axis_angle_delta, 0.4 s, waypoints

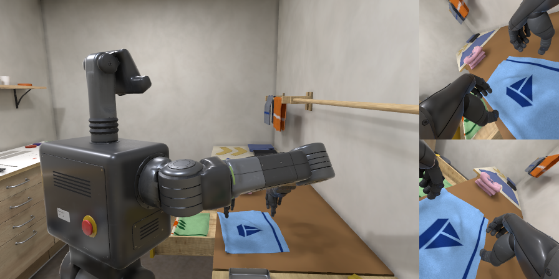R 622 -227 897, 12 7 -99, 85 50 14, 42, tips 15 19 124, 21 75 125, 4 76 125, -13 76 121, -28 78 110. L 521 -75 898, 14 3 -99, -97 -19 -14, 43, tips 15 -18 124, 21 -76 126, 4 -76 125, -12 -76 122, -28 -78 109. Base. Camera -378 -534 1390, 84 52 -18, 52 -85 -1

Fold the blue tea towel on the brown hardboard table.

right position: 0.0 0.1 0.0; rotation: -0.39 -0.90 0.19 0.3; gripper: 4.1; thumb: 0.0 0.0 0.0; index: 0.0 0.0 0.0; middle: 0.0 0.0 0.0; ring: 0.0 -0.1 0.0; little: 0.0 -0.1 0.0
left position: 0.0 0.1 -0.1; gripper: 4.3; thumb: 0.0 -0.1 0.0; index: 0.0 0.0 0.0; middle: 0.0 0.0 0.0; ring: 0.0 0.0 0.0; little: 0.0 0.0 0.0
base: -0.1 -0.3 0.8
